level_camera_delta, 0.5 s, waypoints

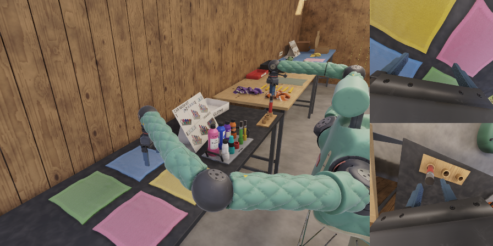R 645 565 1843, 0 100 0, -1 0 -100, 44. L -180 590 1000, 0 100 0, -32 0 -95, 110. Base. Camera 774, -2 39 92, 100 5 0

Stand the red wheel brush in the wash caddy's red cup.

R503585504501500500500 L500500500 B500500500
